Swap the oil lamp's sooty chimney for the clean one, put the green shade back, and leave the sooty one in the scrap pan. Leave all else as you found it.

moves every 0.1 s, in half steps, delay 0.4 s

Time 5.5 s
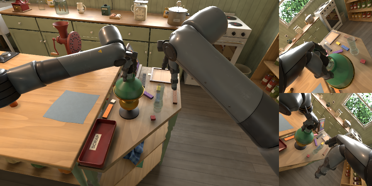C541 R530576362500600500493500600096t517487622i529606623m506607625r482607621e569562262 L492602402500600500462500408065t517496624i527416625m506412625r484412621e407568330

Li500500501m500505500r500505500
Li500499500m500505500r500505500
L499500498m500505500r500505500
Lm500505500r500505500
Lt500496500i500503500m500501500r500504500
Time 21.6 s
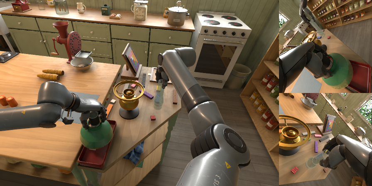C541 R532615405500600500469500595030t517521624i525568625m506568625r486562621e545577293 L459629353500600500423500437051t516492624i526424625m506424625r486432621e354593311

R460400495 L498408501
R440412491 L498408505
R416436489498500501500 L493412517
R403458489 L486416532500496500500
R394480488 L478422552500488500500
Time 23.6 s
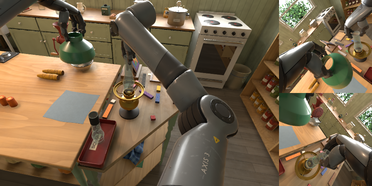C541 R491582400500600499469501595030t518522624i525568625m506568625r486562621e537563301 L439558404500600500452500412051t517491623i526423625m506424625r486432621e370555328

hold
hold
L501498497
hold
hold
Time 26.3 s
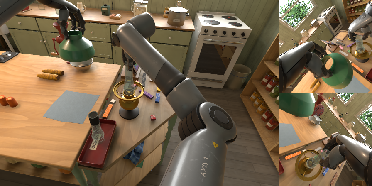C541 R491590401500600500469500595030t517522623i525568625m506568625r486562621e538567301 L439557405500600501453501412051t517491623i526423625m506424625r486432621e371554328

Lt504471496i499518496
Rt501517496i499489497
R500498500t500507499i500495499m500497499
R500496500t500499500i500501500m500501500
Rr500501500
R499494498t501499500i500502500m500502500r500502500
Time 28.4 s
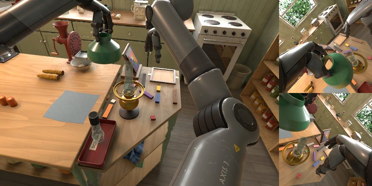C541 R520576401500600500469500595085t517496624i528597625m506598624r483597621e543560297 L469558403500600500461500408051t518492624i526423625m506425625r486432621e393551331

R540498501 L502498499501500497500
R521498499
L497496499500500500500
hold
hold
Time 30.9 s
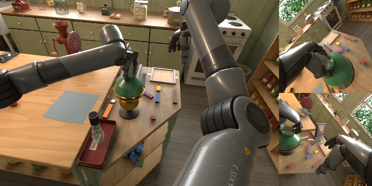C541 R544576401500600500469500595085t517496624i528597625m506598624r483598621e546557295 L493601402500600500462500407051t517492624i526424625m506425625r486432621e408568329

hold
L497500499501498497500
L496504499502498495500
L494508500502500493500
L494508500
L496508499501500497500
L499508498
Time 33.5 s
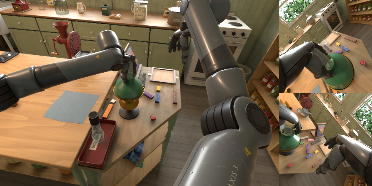C541 R544576401500600500469500595085t517496624i528597625m506598624r483598621e546557295 L492604402504600502463503407056t517495624i526421625m506422625r485430621e405572330

Lt501509498i501491500m500488499r499486499
Lt501506498r499491499
Li500496499m500497500r499494500
Lt500501500
Lt500499500r500499500
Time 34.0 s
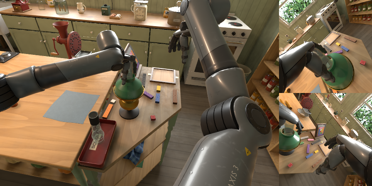C541 R544576401500600500469500595085t517496624i528597625m506598624r483598621e546557295 L492604402504600501463503407090t516509623i528403625m506402625r483405622e405572330

L500498500t500497501
hold
hold
L500496500
L500484500
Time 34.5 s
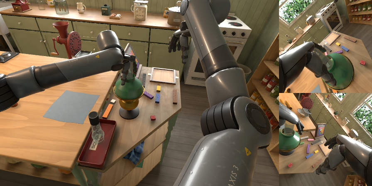C541 R544576401500600500469500595085t517496624i528597625m506598624r483598621e546557295 L492604402504600501463503407096t517514621i529396624m506395625r482395621e405572330

L500468500
L497446499
L497426499
L500410500
L496408499
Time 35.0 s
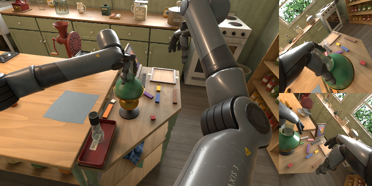C541 R544576401500600500469500595085t517496624i528597625m506598624r483598621e546557295 L492603402504600501463503407096t517511622i529396624m506395625r482395621e405571330

L485422499
L463444502
L435468508e448492508
L415486511e426502507
L401496509
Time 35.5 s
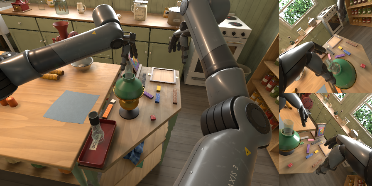C541 R544576401500600500469500595085t517496624i528597625m506598624r483598621e546557295 L492583402504600501463503407096t517511622i529396624m506395625r482395621e407562330

L403500508
L413500507
L430500505
L453500504
L473500503
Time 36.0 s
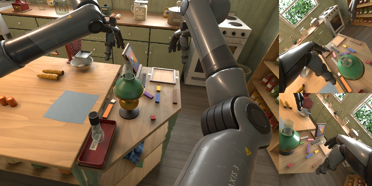C541 R544576401500600500469500595085t517496624i528597625m506598624r483598621e546558295 L474575404504600502463503407096t517511622i529396624m506395625r482395621e393561332

L490498501
L497500499
hold
L500500500
hold
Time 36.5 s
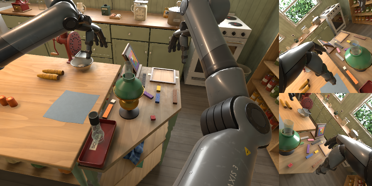C541 R544576401500600500469500595085t517496624i528597625m506598624r483598621e546557295 L458575405504600501463503407096t517511622i529396624m506395625r482395621e380564330

hold
hold
hold
hold
hold
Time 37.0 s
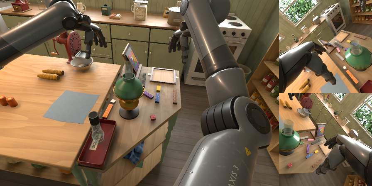C541 R544576401500600500469500595085t517496624i528597625m506598624r483598621e546557295 L457575405504600501463503407096t517511622i529396624m506395625r482395621e380563330

hold
hold
hold
hold
hold
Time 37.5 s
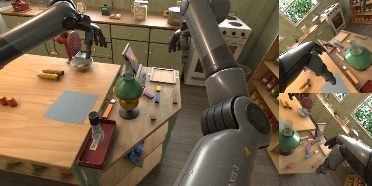C541 R544576401500600500469500595085t517496624i528597625m506598624r483598621e546557295 L457575405504600501463503407096t517511622i529396624m506395625r482395621e380563330

done
